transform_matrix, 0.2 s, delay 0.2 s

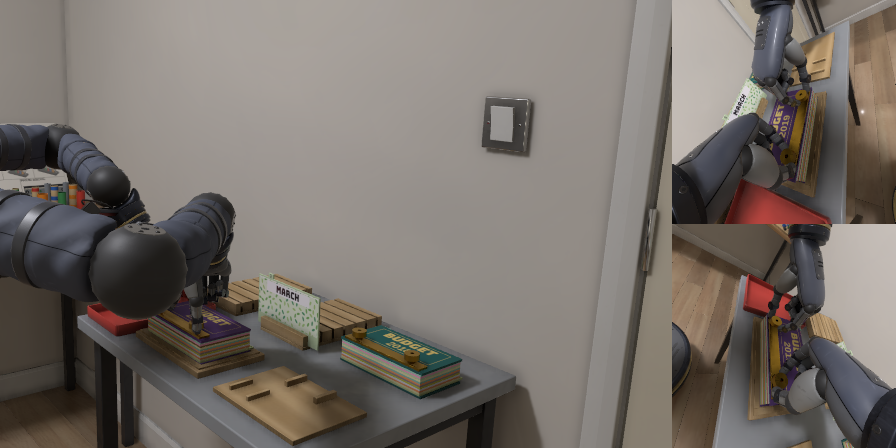R 471 -112 76, 0 -1 -100, 29 96 -1, 10, tips 15 29 124, 15 64 126, 7 44 65, -10 41 58, -21 41 53. L 448 7 76, -1 -1 -100, -75 66 0, 10, tips 15 -30 124, 15 -65 125, 7 -44 64, -10 -41 57, -22 -41 52. Base. Camera 104 -1150 482, 50 84 -21, 86 -51 4
right matrix: -0.956 0.293 0.001 0.471 0.293 0.956 -0.006 -0.112 -0.002 -0.005 -1.000 0.076; gripper: 0.010; thumb: 0.015 0.029 0.124; index: 0.015 0.064 0.126; middle: 0.007 0.044 0.065; ring: -0.010 0.041 0.058; little: -0.021 0.041 0.053
left matrix: -0.661 -0.750 -0.007 0.448 -0.750 0.661 -0.007 0.007 0.010 0.001 -1.000 0.076; gripper: 0.010; thumb: 0.015 -0.030 0.124; index: 0.015 -0.065 0.125; middle: 0.007 -0.044 0.064; ring: -0.010 -0.041 0.057; little: -0.022 -0.041 0.052
base: 0.000 0.000 0.000

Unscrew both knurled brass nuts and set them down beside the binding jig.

right matrix: -0.877 -0.480 -0.001 0.471 -0.480 0.877 0.001 -0.112 0.000 0.001 -1.000 0.076; gripper: 0.000; thumb: 0.014 0.036 0.122; index: 0.016 0.056 0.123; middle: 0.007 0.045 0.068; ring: -0.011 0.041 0.060; little: -0.021 0.041 0.054
left matrix: 0.084 -0.996 -0.006 0.449 -0.996 -0.084 -0.006 0.006 0.006 0.007 -1.000 0.076; gripper: 0.000; thumb: 0.018 -0.046 0.120; index: 0.017 -0.051 0.121; ring: -0.010 -0.043 0.057; little: -0.022 -0.041 0.051
